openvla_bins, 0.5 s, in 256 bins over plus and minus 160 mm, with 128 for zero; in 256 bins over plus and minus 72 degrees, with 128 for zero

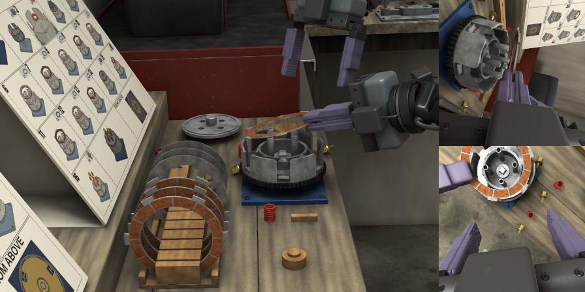R 149 -110 1038, -19 97 15, -73 -24 64, 94. L 136 -37 954, -78 9 61, -28 -94 -22, 2. Base. Camera 468, -5 -92 -40

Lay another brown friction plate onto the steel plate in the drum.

128 128 128 128 128 128 254 128 132 130 129 127 128 0 128 128 128
